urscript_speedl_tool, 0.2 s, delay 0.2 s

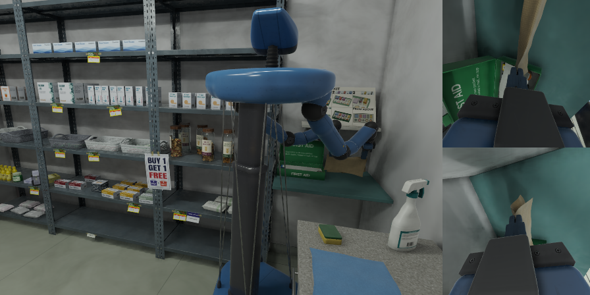R 949 418 1577, 12 93 34, -27 36 -89, 2. L 759 418 1633, 15 93 33, -25 36 -90, 2. Base. Camera 594, 0 23 97, 100 -2 0

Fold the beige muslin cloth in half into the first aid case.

speedl(in_tool([-0.007, -0.013, -0.020, 0.18, -0.01, -0.02]), a=5) # right
rq_move(250) # right
speedl(in_tool([-0.008, -0.015, -0.019, 0.22, -0.02, 0.02]), a=5) # left
rq_move(250) # left
set_base([0.000, 0.000, 0.00])
